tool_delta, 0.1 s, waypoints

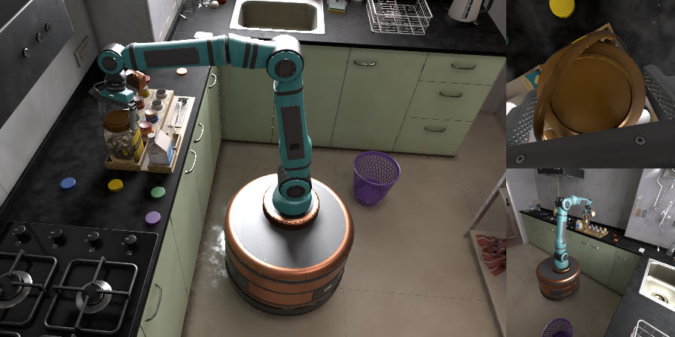R -457 947 1102, -10 97 -24, -93 0 37, 110. Base. Camera 1953, 1 73 68, 100 -2 0

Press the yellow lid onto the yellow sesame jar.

R500500500500500500500 B500500499
